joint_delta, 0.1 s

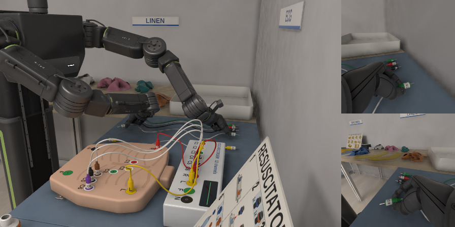R joints 57 -9 -91 62 113 -70 -34, 276 190 27, -63 -18 -75, -28 96 0, 0, tips 9 28 104, 18 46 106, 5 37 56, -8 34 50, -18 33 45. L joints 81 15 -131 51 -124 71 -1, 683 297 27, 64 16 -75, 25 -97 1, 1, tips 13 -29 105, 13 -49 106, 5 -37 54, -8 -34 49, -18 -33 44. Torso joints 729. Base. Camera 955 -721 431, -44 85 -30, 89 46 0

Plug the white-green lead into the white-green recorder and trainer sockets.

R567558504637483531603499t507507499i496492497m500501498r500501499l500501499 L565535536577554555498499t500494498i501507498m500500501r499499499l500499500 B500500500
